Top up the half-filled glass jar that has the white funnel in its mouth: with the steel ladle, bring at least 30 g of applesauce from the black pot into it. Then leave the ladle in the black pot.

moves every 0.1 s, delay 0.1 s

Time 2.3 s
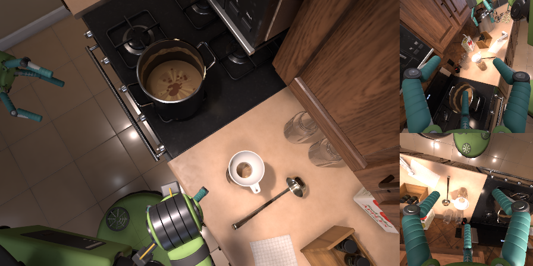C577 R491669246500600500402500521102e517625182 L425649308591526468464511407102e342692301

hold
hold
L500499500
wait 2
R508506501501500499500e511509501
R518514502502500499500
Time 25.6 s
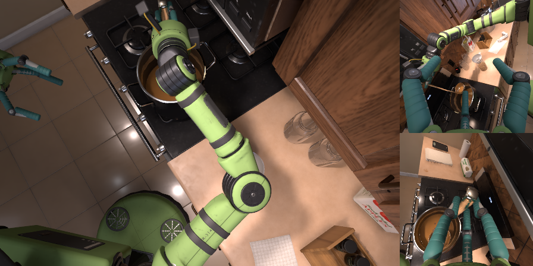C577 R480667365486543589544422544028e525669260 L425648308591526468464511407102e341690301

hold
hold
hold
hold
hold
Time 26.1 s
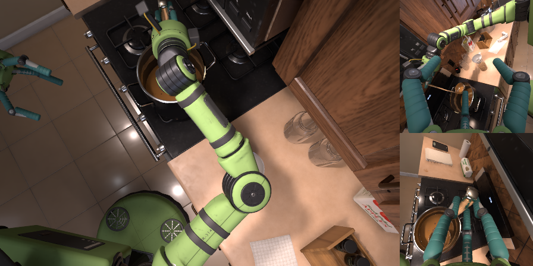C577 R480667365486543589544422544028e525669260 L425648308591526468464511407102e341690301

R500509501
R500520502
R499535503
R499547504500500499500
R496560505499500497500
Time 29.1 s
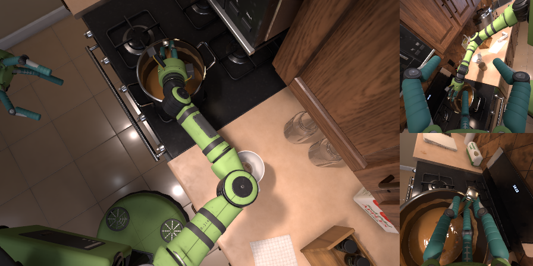C577 R476720370486543589545422544028e523695260 L425648308591526468464511407102e342691301

R500473499
R500472499
R501471499e503483501
R501470499e502482502
R501468498e502480502
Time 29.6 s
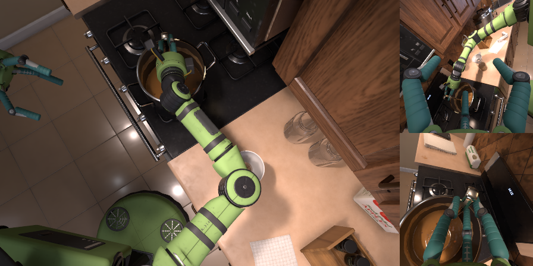C577 R477710370486543589546423544028e524690261 L425648308591526468464511407102e342691301

R501465498e503480500
R502460497e502478501
R502455496e503477499
R503448495e504475499
R504443494e503472497
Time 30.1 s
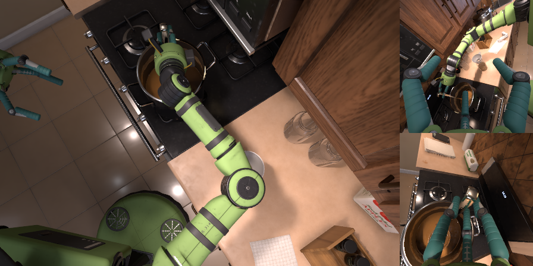C577 R477695369486543589545423544028e525682261 L425648308591526468464511407102e342690301

R505439493
R506438492
R506441492
R505447492
R504458494
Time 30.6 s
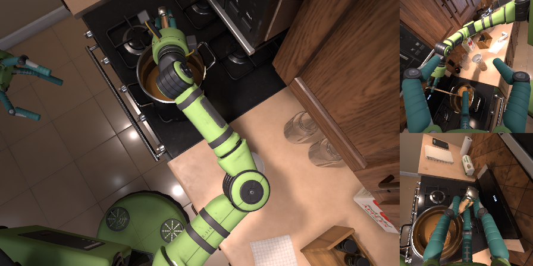C577 R479673366486543589545423545028e525671260 L425648308591526468464511407102e341690301

R502468495
R502481497
hold
R500496499
hold
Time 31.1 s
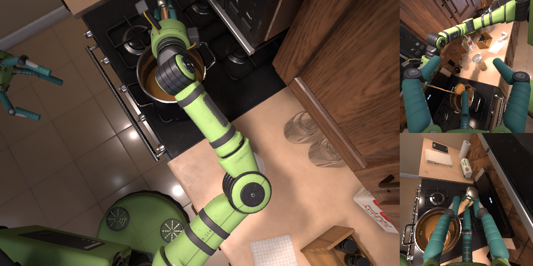C577 R480666365486542589546423544028e524668260 L425648308591526468464511407102e341690301

hold
hold
hold
hold
hold
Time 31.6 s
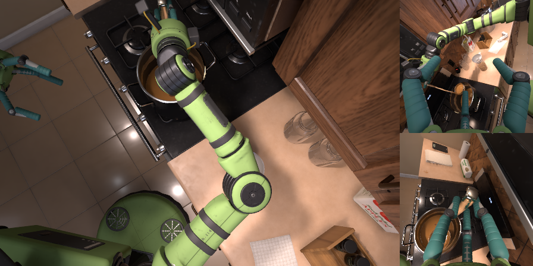C577 R480665365486542590546423544028e524668260 L425648308591526468464511407102e341690301

hold
hold
hold
hold
hold
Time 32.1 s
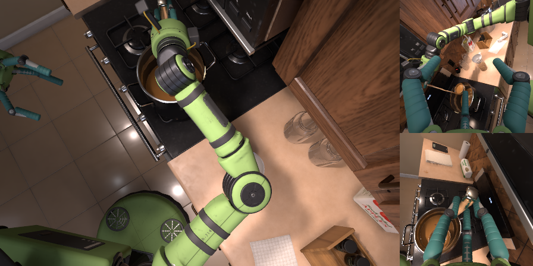C577 R480665365486542589546423544028e524668260 L425648308591526468464511407102e341690301

hold
hold
hold
hold
hold
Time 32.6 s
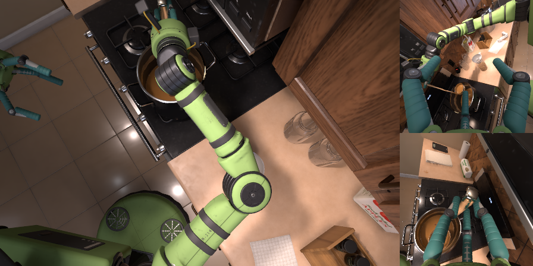C577 R480665365486542589546423544028e524668260 L425648308591526468464511407102e341690301

hold
hold
hold
hold
hold
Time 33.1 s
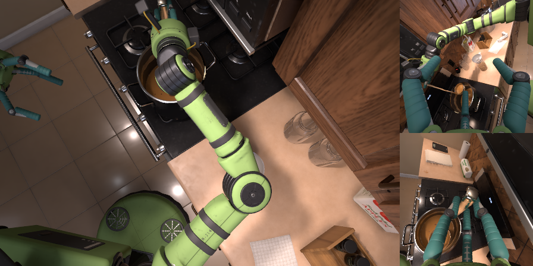C577 R480665365486542589546423544028e524668260 L425648308591526468464511407102e341690301

R500498499500499500500
R501496499
hold
hold
hold
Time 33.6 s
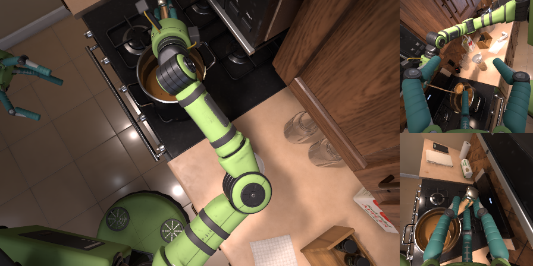C577 R480665365485542589545422544028e525667260 L425648308591526468464511407102e341690301

hold
hold
hold
hold
hold
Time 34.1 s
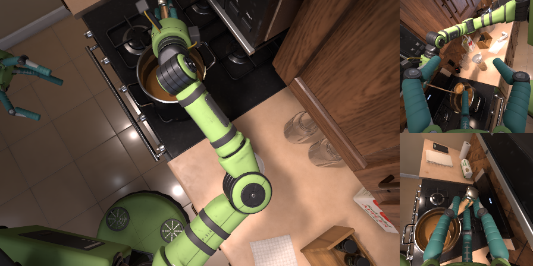C577 R480665365485542589545422544028e525667260 L425648308591526468464511407102e341690301

hold
hold
R500500500500500499500
hold
hold
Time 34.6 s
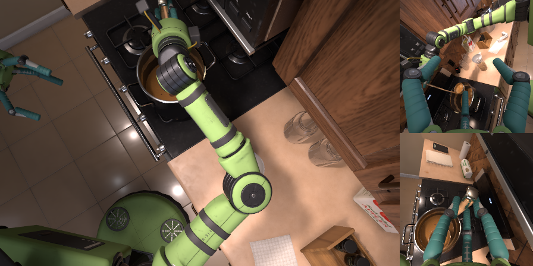C577 R480665365485542589545422544028e525667260 L425648308591526468464511407102e341690301

R499499499500500500500
hold
hold
R500498499
R500497500
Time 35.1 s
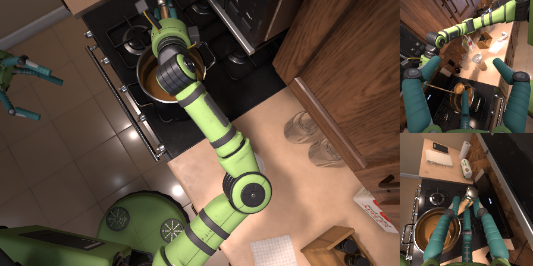C577 R480665365485542589545422544028e525667260 L425648308591526468464511407102e341690301

R500496500500501499500
hold
hold
R499499499500500500500
R500500499
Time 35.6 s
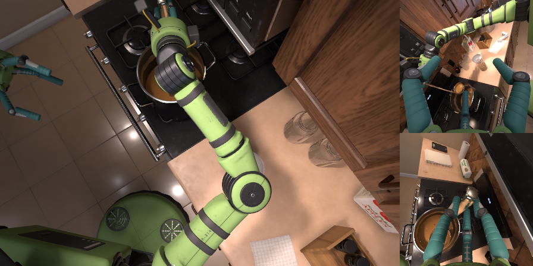C577 R480664365486542590544422544028e524667260 L425648308591526468464511407102e341690301

hold
hold
hold
hold
hold
